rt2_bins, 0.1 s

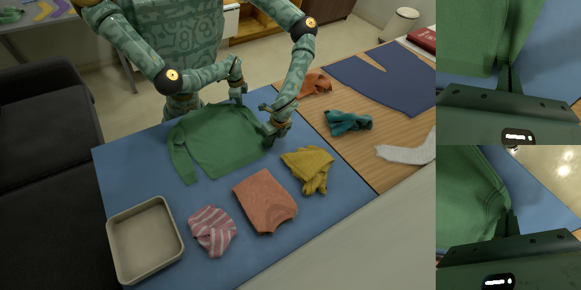R 251 200 22, 16 18 -97, -75 66 0, 4. L 490 211 21, 1 -1 -100, 0 100 -1, 4. Base. Camera 843 -227 746, -49 26 -83, 45 89 2

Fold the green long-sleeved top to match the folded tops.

0 128 126 134 126 130 121 254 128 125 135 127 127 128 255 128 128 128
